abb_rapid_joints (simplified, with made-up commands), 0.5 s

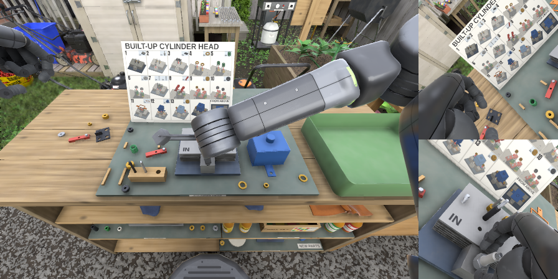R joints 115 15 -111 121 65 -77 110, 382 5 92, 0 -1 -100, 100 1 0, 29, tips 15 25 124, 24 68 125, 7 69 125, -10 40 61, -22 40 56. L joints 120 75 -75 112 98 -93 25, 366 332 320, -1 1 -100, -97 26 1, 17, tips 17 -24 106, 17 -70 108, 6 -44 74, -10 -40 66, -22 -39 59. Torso joints 272. Base. Head 0 45. Camera 71 0 494, 68 0 -73, 0 -100 0
T_ROB_R: MoveAbsJ [114.5,15.2,-110.5,120.6,64.9,-77.0,109.9], v10, fine, tool0;
T_ROB_R: g_MoveTo 28.8;
T_ROB_R: Set_thumb [14.6,24.6,124.0];
T_ROB_R: Set_index [23.9,67.7,125.4];
T_ROB_R: Set_middle [6.5,69.1,125.0];
T_ROB_R: Set_ring [-9.9,40.0,61.3];
T_ROB_R: Set_little [-21.5,39.6,56.3];
T_ROB_L: MoveAbsJ [120.2,75.4,-75.1,112.3,97.9,-92.7,25.2], v10, fine, tool0;
T_ROB_L: g_MoveTo 17.4;
T_ROB_L: Set_thumb [16.9,-24.2,106.2];
T_ROB_L: Set_index [16.8,-69.7,108.1];
T_ROB_L: Set_middle [6.1,-43.5,74.1];
T_ROB_L: Set_ring [-9.8,-40.4,66.0];
T_ROB_L: Set_little [-21.6,-39.4,59.2];
Set_torso [271.9];
Set_base [0.0,0.0,0.0];
Set_head [0.0,45.1];

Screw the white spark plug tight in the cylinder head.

T_ROB_R: MoveAbsJ [116.7,28.7,-117.3,118.7,75.4,-36.9,45.3], v150, fine, tool0;
T_ROB_R: g_MoveTo 27.5;
T_ROB_R: Set_thumb [15.3,25.7,124.1];
T_ROB_R: Set_index [23.8,67.6,125.4];
T_ROB_R: Set_middle [6.3,68.1,124.9];
T_ROB_R: Set_ring [-9.9,40.0,65.3];
T_ROB_R: Set_little [-21.5,39.6,58.3];
T_ROB_L: MoveAbsJ [120.1,75.4,-75.1,112.3,97.8,-92.6,25.2], v10, fine, tool0;
T_ROB_L: g_MoveTo 17.5;
T_ROB_L: Set_thumb [16.9,-24.1,106.3];
T_ROB_L: Set_index [16.5,-69.7,108.1];
T_ROB_L: Set_middle [6.1,-43.7,73.9];
T_ROB_L: Set_ring [-9.8,-40.5,65.8];
T_ROB_L: Set_little [-21.4,-39.4,59.2];
Set_base [-0.1,0.0,0.0];
